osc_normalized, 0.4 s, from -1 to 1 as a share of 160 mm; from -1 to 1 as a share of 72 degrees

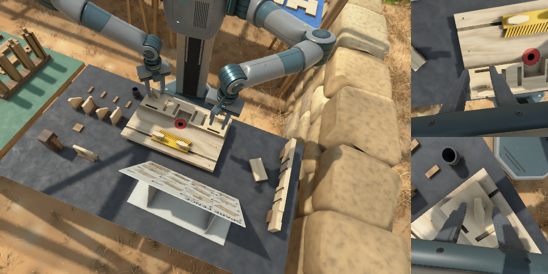R 471 -86 906, 0 0 -100, -58 81 0, 52. L 625 217 998, 0 0 -100, -17 -99 0, 40. Base. Camera 1116 159 1748, -49 3 -87, -18 98 13

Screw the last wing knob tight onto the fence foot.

[0.191, 0.023, 0.003, 0.000, 0.001, 0.057, 0.19, -0.002, 0.000, 0.001, 0.000, 0.000, 0.000, 0.37, 0.000, 0.000, 0.000]
